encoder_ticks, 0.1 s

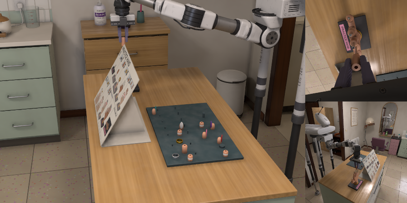R joints -1 107 90 55 -104 -100 44, 813 -302 250, 0 1 -100, -99 17 0, 18. Torso joints 668. Base. Camera 1308 1527 825, -30 -85 -43, -94 33 0
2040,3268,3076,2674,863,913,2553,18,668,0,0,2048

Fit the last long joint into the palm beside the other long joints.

2038,3263,3076,2680,866,918,2551,1,668,0,0,2048
